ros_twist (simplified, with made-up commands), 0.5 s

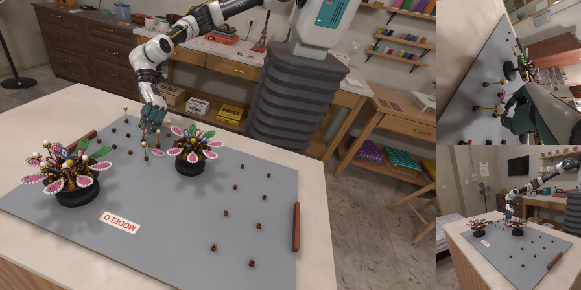R 438 -559 58, 45 -25 -86, 52 85 3, 5, tips 15 32 124, 16 61 126, 6 43 71, -10 40 63, -21 39 57. Base. Camera 1015 -361 475, -80 5 -60, -7 98 16

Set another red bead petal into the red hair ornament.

twist: {linear: {x: 0.008, y: 0.012, z: 0.067}, angular: {x: 0.00, y: 0.00, z: -0.14}}
gripper: {position: 0.000}
thumb: {thumb_x: 0.000, thumb_y: 0.000, thumb_z: 0.000}
index: {index_x: 0.000, index_y: 0.000, index_z: 0.000}
middle: {middle_x: 0.000, middle_y: 0.000, middle_z: 0.000}
ring: {ring_x: 0.000, ring_y: 0.000, ring_z: 0.000}
little: {little_x: 0.000, little_y: 0.000, little_z: 0.000}
cmd_vel: {linear: {x: 0.000, y: 0.000}, angular: {z: 0.000}}
